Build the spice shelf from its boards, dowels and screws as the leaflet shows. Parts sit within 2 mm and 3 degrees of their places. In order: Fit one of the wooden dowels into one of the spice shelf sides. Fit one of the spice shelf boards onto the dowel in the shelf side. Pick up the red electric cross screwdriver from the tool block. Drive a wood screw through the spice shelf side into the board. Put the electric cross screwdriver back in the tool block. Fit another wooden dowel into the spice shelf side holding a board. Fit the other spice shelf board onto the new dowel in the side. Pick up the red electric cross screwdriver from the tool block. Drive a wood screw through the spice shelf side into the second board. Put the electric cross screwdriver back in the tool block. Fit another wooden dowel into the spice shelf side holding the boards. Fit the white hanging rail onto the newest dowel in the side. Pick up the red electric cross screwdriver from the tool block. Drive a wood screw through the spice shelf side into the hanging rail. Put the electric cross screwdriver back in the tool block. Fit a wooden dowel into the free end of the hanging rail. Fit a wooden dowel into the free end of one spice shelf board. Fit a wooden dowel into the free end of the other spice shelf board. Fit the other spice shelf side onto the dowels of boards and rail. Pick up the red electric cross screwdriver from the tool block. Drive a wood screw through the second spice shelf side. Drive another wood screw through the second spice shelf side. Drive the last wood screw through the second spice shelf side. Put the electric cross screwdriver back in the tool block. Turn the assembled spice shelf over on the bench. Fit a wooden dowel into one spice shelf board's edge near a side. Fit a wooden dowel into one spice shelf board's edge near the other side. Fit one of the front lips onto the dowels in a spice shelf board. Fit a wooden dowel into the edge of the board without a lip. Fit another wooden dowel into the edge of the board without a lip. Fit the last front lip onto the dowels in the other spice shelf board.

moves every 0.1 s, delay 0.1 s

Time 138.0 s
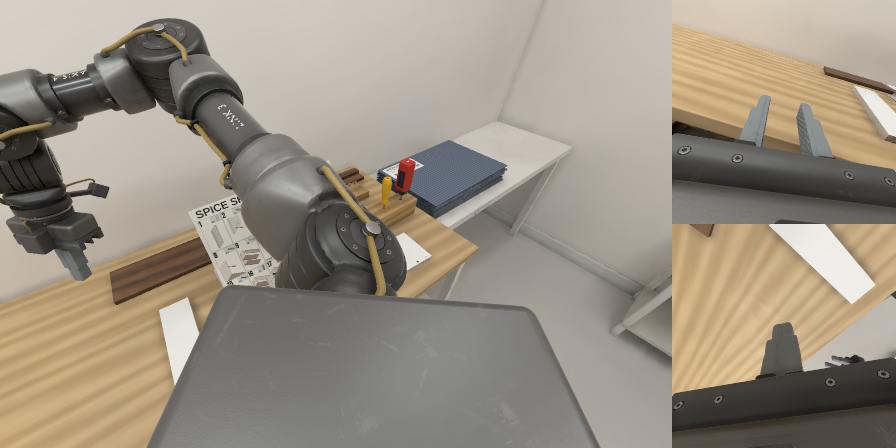C542 R377612336495599487600505497000e437530363 L394660242428501569569499572032e433630143 E415542

R485540545512479505500
R486541546511478506500e495525503
R487540545511478506500e498530506
R488539544511478506500e502530508
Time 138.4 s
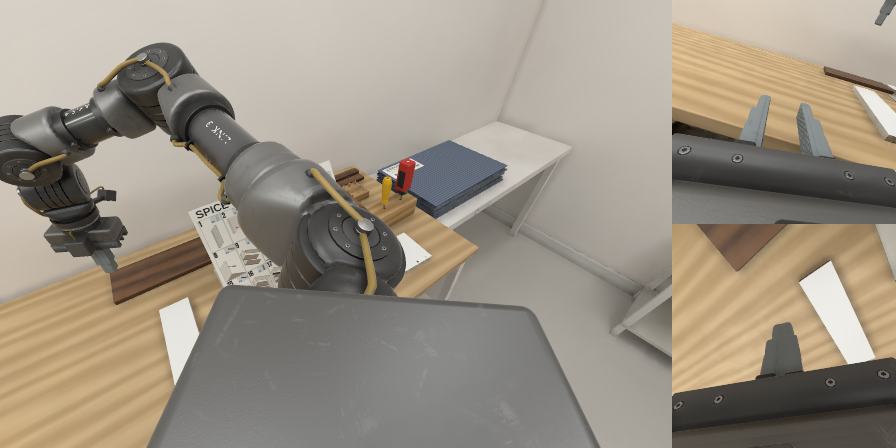C542 R371628354491600500596509528000e435539363 L394660242428501569569499572032e433630143 E415542

R489539545511478507500e506529510
R489540547511477508500e508530511
R490539547512477508500e509531511
R492537547513478508500e509529510
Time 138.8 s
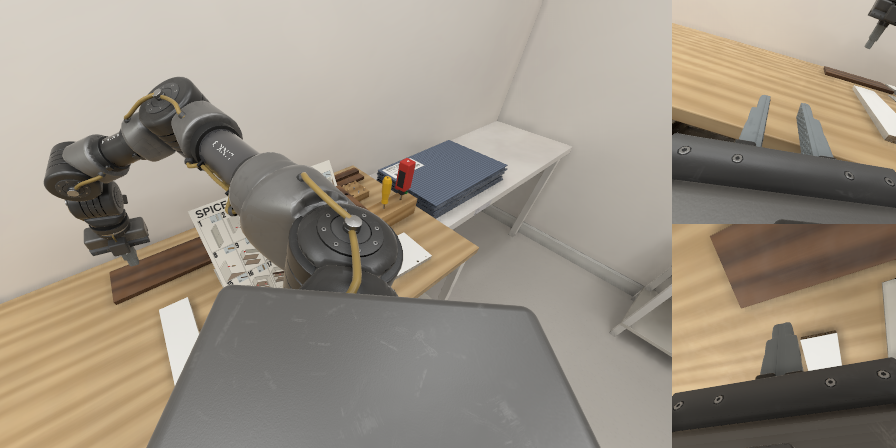C542 R367644372480597510581510558000e437551366 L394660242428501569569499572032e433630142 E415542

R493536545514478507500e509532508
R493533543514479506500e508530505
R495526533512484504500e507527503
R497517522508490503500e505519502
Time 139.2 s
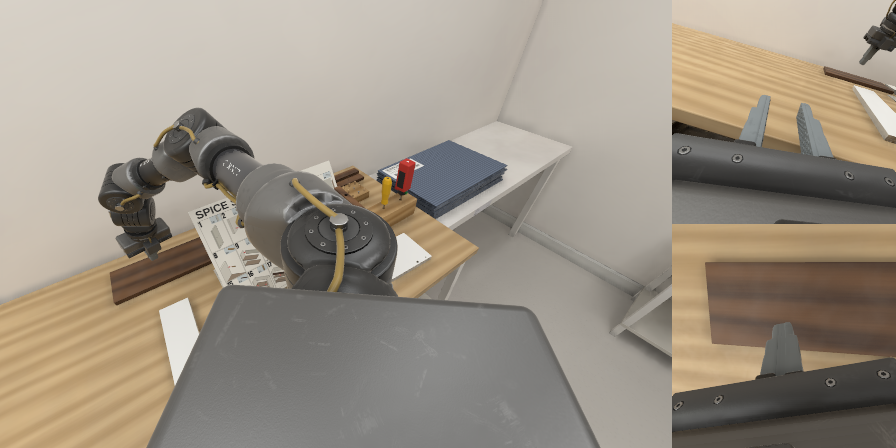C542 R364659390468593520559503580000e439563368 L394660242428501569569499572032e433630142 E415542

R498507510504495502500e505511502
Re502504501
hold
hold
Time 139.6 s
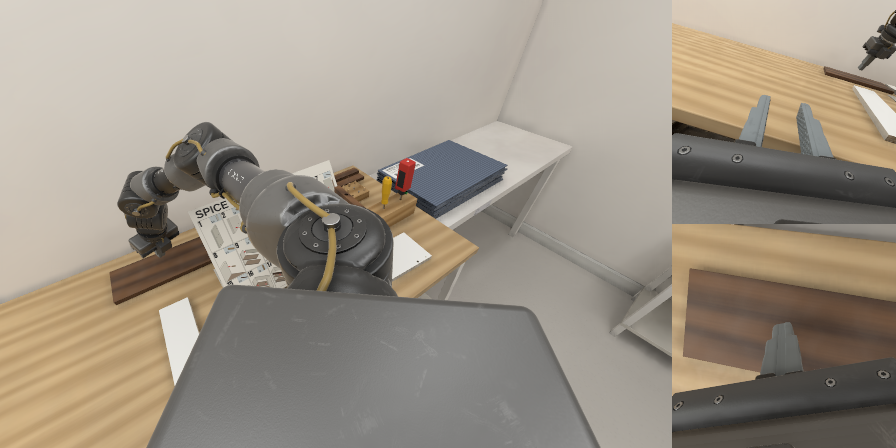C542 R364662394465591523554499584000e440566368 L394660242428501569569499572032e433630142 E415542

hold
hold
R500505500
R499510500
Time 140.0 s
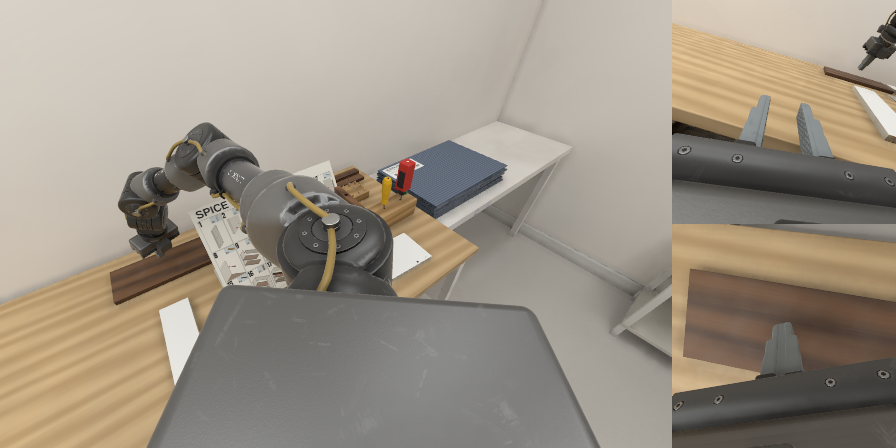C542 R363662394465591523554500584000e440566368 L394661242428501569569499572032e433630142 E415542

R499516500500500501500
R498518501
R499517501
R499514500
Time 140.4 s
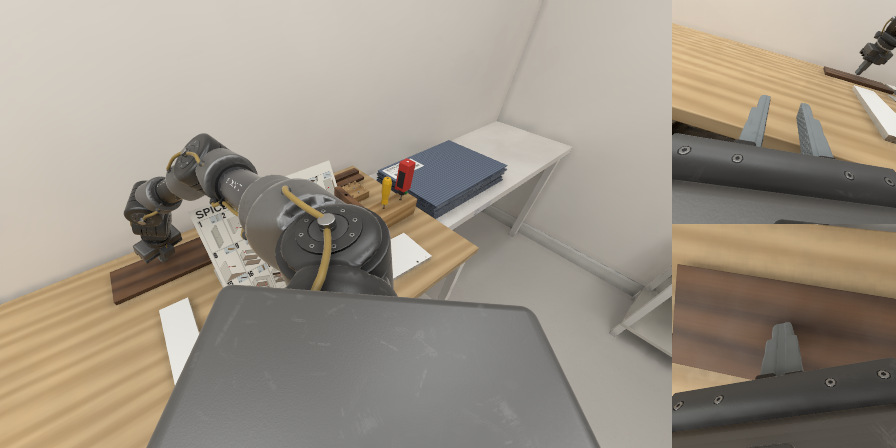C542 R363669395464591523554500584000e438571366 L394661242428501569569499572032e433630142 E415542

R500510499
R500506500
hold
hold
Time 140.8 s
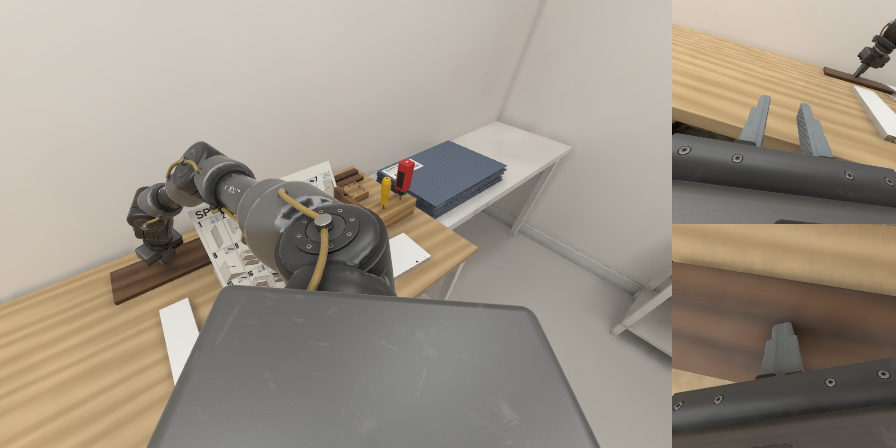C542 R362671395464590523554500584000e437573365 L394661242428501569569499572032e433630143 E415542

hold
hold
R499507499
R497507497
R494507494
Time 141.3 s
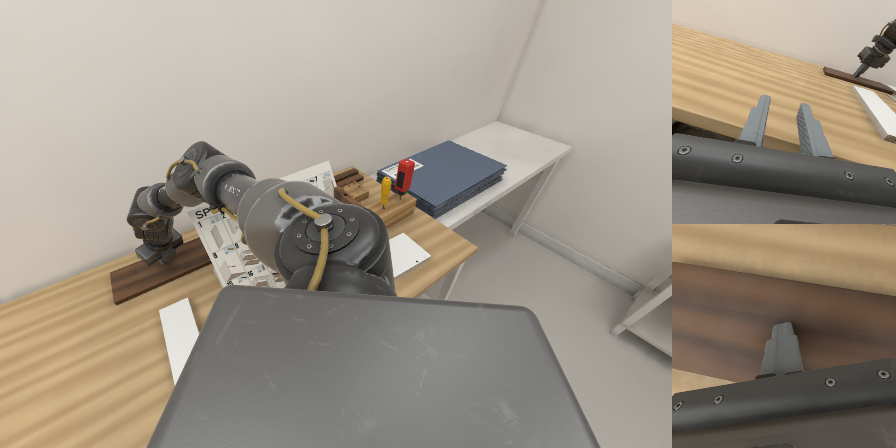C542 R362671395464590523554500584000e437573365 L394661242428501569569499572032e433630143 E415542

R489507488
R484507482
R481507478
R480507476
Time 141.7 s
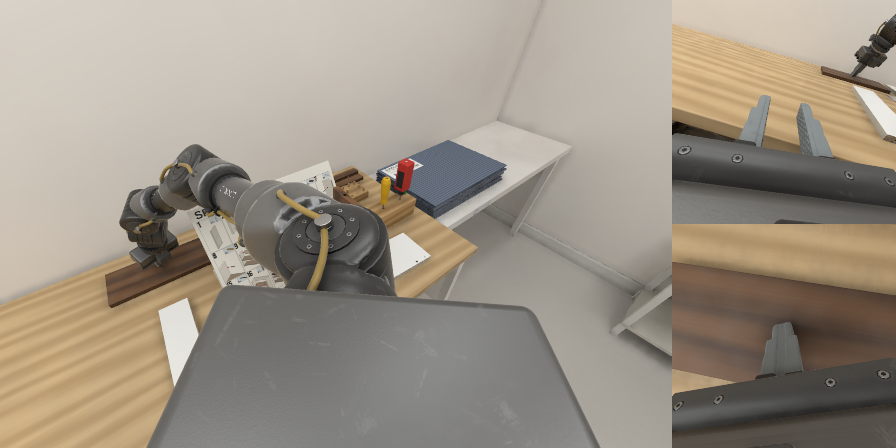C542 R358671391464590524554500584000e433574361 L394660242428501569569499572032e433630143 E415542

R480507475
R481507476
R482507477
R482507476
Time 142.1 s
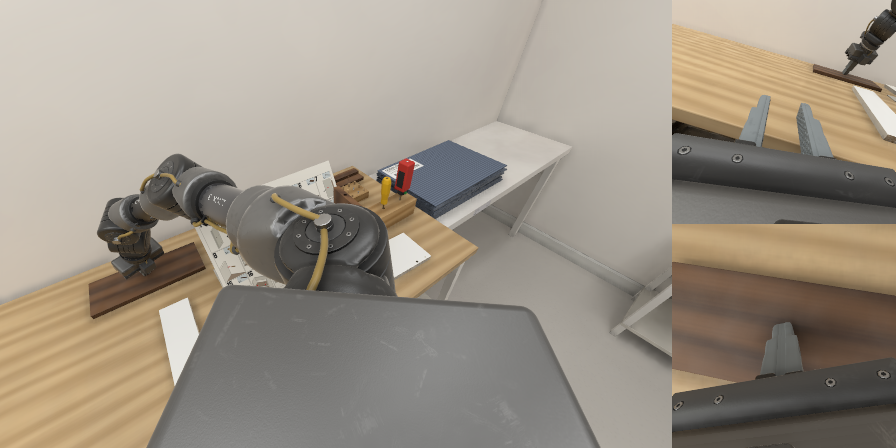C542 R351671382464590524554499584000e427576354 L394660242428501569569499572032e433630143 E415542

R482507475
R482507473
R482507473
R482507472
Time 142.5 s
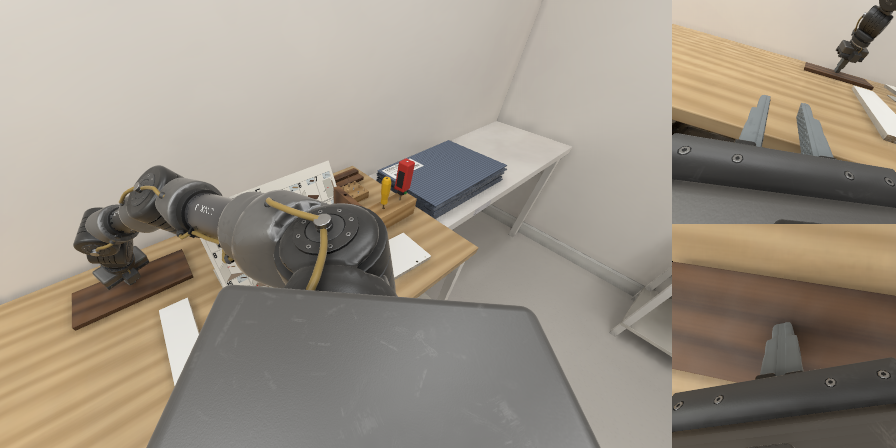C542 R344671374464590524555499584000e421577346 L394660242428501569569499572032e433630143 E415542

R482507472
R483507473
R483507473
R482507473
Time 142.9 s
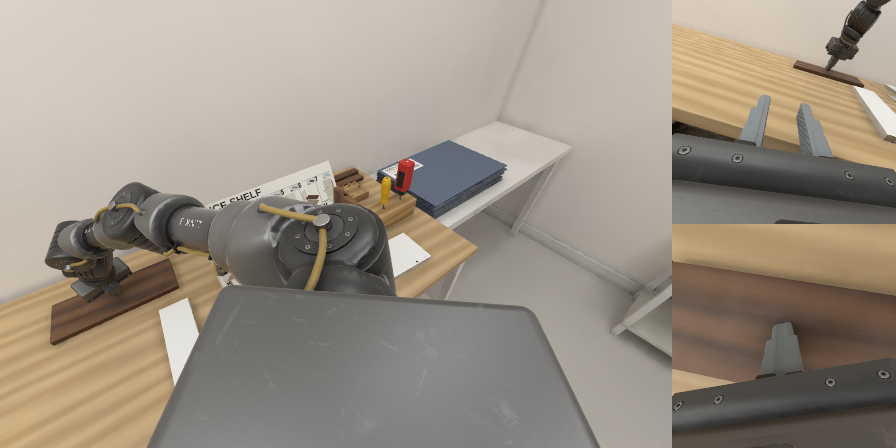C542 R338671365464590524554499584000e417579339 L394660242428501569569499572032e433630143 E415542

R483508473e485518456
R484508472e488521451
R485508471e492521454
R486507469
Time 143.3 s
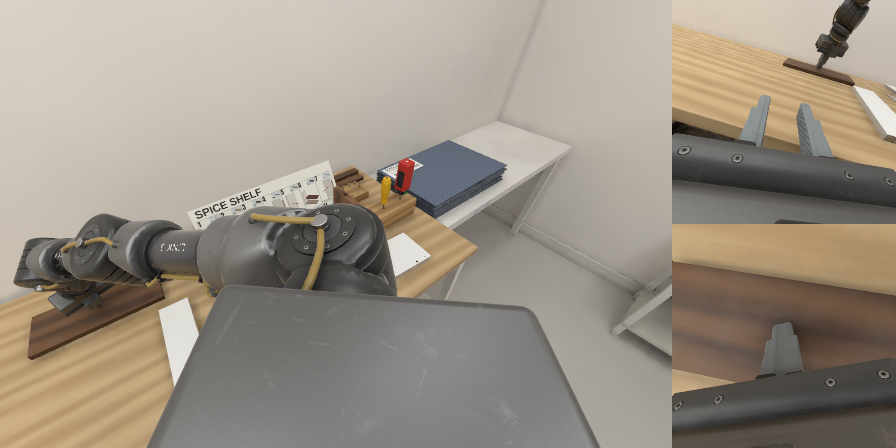C542 R332670356464590524555499584000e412584323 L393660242428501569569499572032e432630143 E415542

R490507469e497505479
R493507469e497497489
R498508469e497494494
R504508470499500499500e498490504
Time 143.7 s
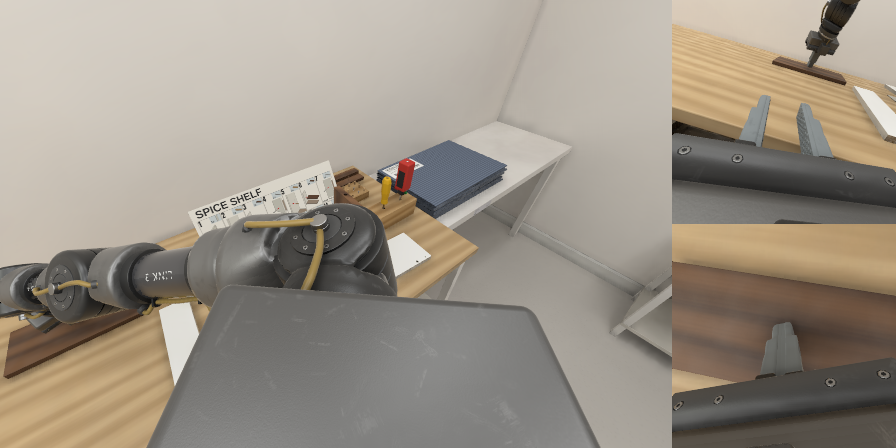C542 R327670344464590524554500584000e409585312 L394660242428501569569499572032e433630143 E415542

R509508470e500486518
R512508471e502487524
R515508473
R516508473
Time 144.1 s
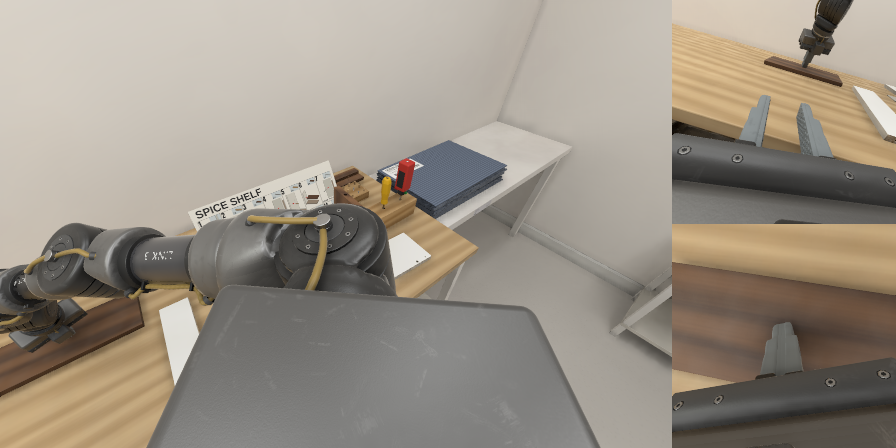C542 R329670335463590525555499584000e409579319 L394660242428501569569499572032e433630143 E415542

R517507472
R517507471
R517507472
R517507472
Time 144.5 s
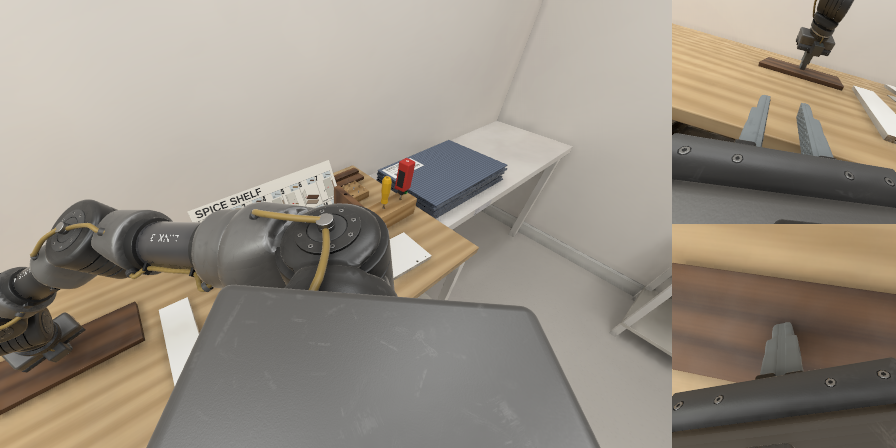C542 R336670323463590524555500584000e410575325 L394660242428501569569499572032e433630143 E415542

R517508472
R517508473
R517508472
R517508472
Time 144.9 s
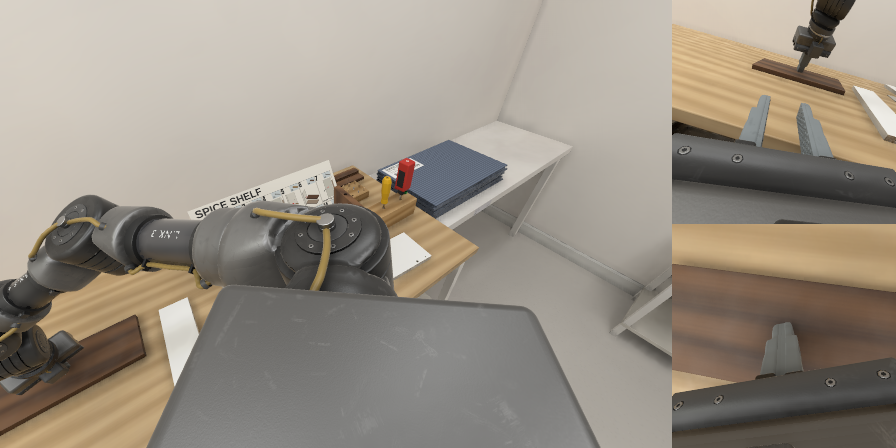C542 R341670314463590524555500584000e410575325 L394660242428501569569499572032e433630142 E415542

R517508472
R517508472
R517508471
R517508471
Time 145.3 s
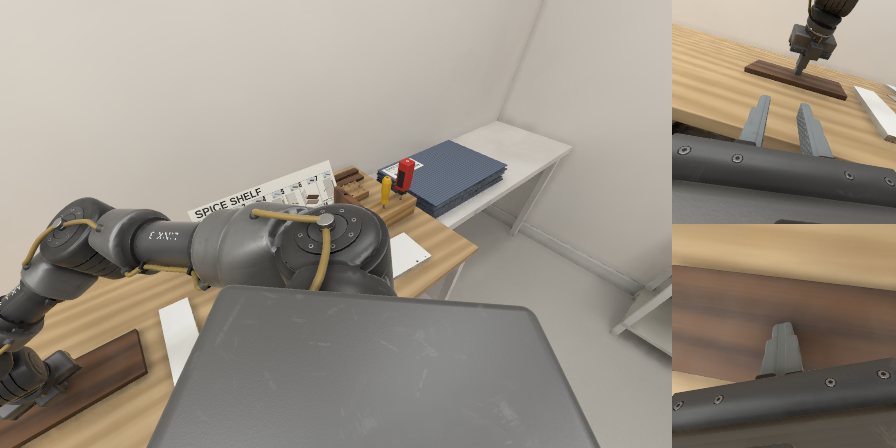C542 R347670304463590524555500584000e410575323 L394660242428501569569499572032e433630142 E415542

R517508472
R517508472
R517508472
R517508472
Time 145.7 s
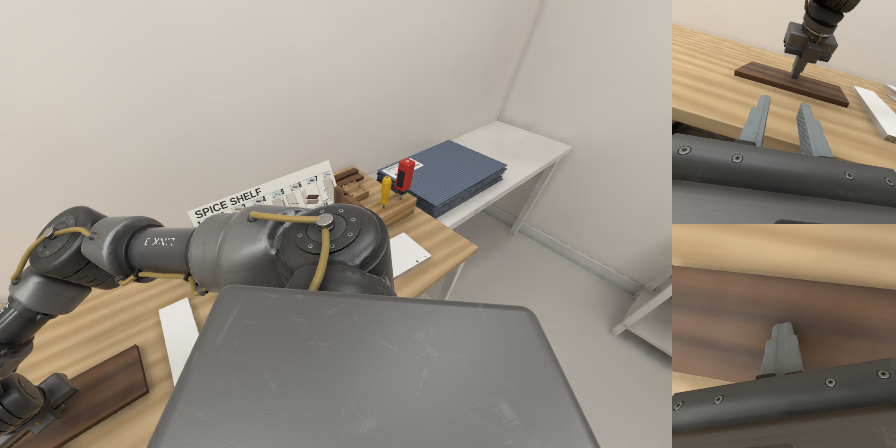C542 R354670292463590524555500584000e408576318 L394660242428501569569499572032e433630142 E415542

R516508472
R516508471e496501481
R516508472e496501479
R516508473
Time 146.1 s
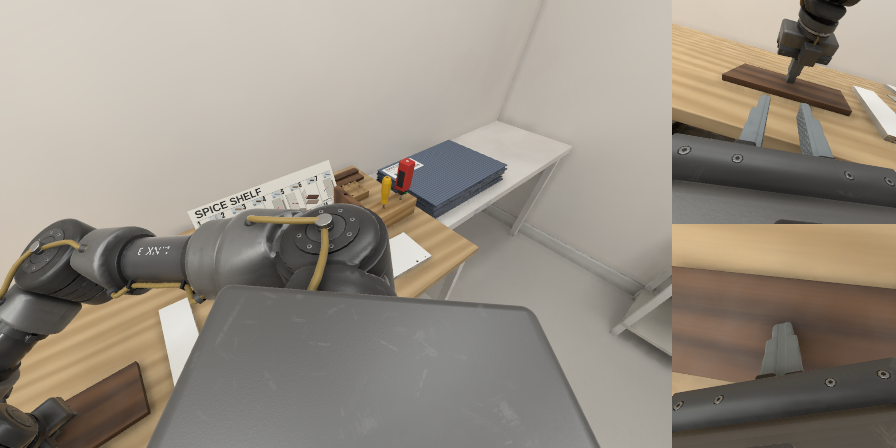C542 R359670282463590524555500584000e407576311 L394660242428501569569499572032e433630142 E415542

R517508473
R517508472
R517508472
R517508472
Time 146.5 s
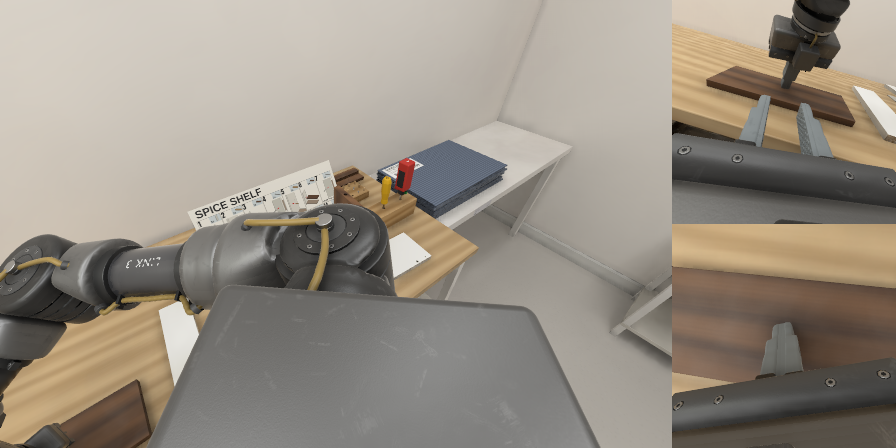C542 R364670273463590524555500584000e406577306 L394660242428501569569499572032e433630142 E415542

R516508473e499502478
R514508476e498497478
R511508482e499498483
R508508488
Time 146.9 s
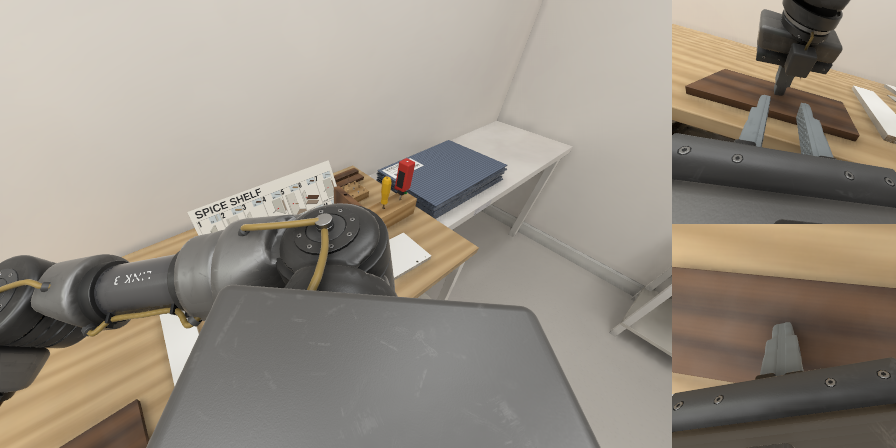C542 R370670263463590524555500584000e405577297 L394660242428501569569499572032e433630142 E415542

R505508493
hold
hold
hold
